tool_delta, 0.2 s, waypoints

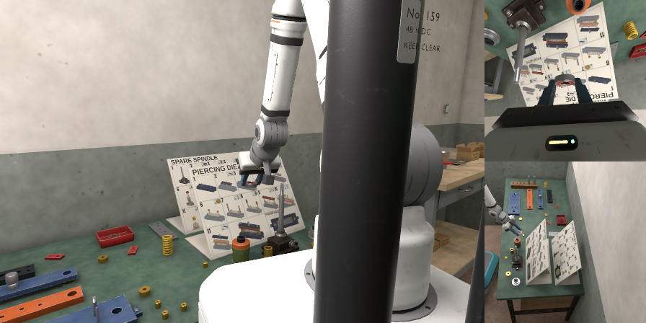R 27 215 864, -20 71 67, -96 0 -28, 38. Base. Camera 462, 0 18 98, 100 0 0

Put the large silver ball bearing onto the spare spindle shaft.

R485443498509500509462 B500500500
